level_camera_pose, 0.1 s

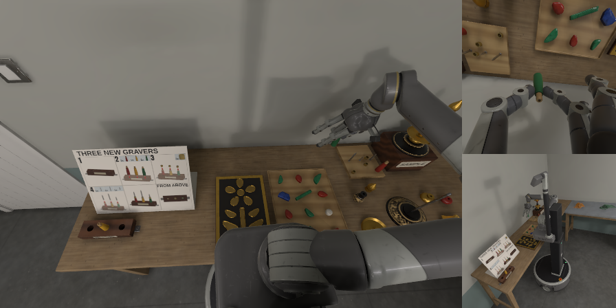R 452 606 530, -7 98 20, -99 -5 -14, 13, tips 0 -20 176, 30 96 176, 0 16 178, -30 96 176. Base. Head -6 54. Camera 834, 0 81 58, 100 0 0
R613652382493598520401495486013t500500500i500500500m500500500r500500500 B500500500 E500500

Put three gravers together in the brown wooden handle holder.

R596648376490598519402494481000t500508497m500488495
